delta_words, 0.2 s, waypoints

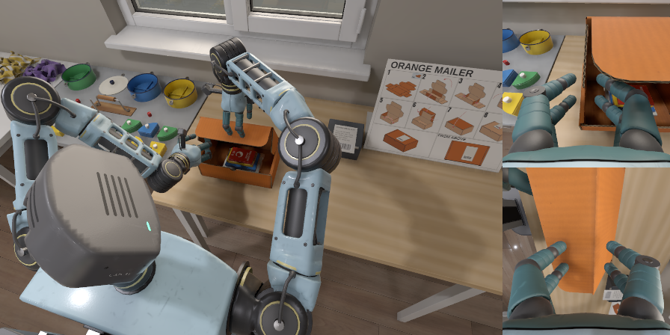R -76 598 588, 1 100 3, 27 -3 96, 55, tips 19 -35 131, 19 36 131, -19 36 131, -19 -36 131. L -213 683 592, 21 45 87, 97 1 -24, 27, tips 19 22 131, 19 -22 131, -19 -23 131, -19 21 131. Base. Camera 821, -6 81 58, 100 7 0

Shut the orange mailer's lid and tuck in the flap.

R right 0 tipaway 0 open 1t500499500i500500500m500500500r500500500 L left 20 up 9 near 19 tipnear 13 cw 8 tipleft 4 open 22t500510500i500489500m500490500r500512500 B500500500
